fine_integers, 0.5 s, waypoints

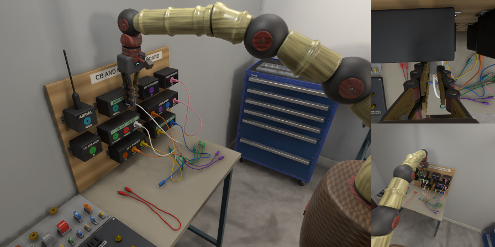R 850 222 344, 12 1 -99, 11 -99 0, 12. Camera 159 736 743, 55 -66 -52, -77 -64 1
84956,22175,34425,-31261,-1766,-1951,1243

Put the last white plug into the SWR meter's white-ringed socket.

86660,22434,34686,-31152,-1748,-2636,33
